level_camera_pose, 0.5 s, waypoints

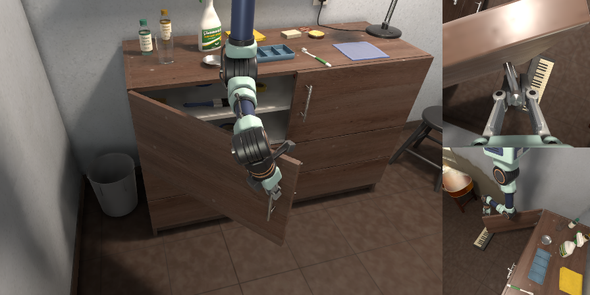R 151 651 630, 33 90 27, 64 -1 -77, 12. Base. Camera 1392, 1 62 78, 100 -1 0
R538663407533590527564499423012 B500500500

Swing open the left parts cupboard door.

R514663384538591519546499411000
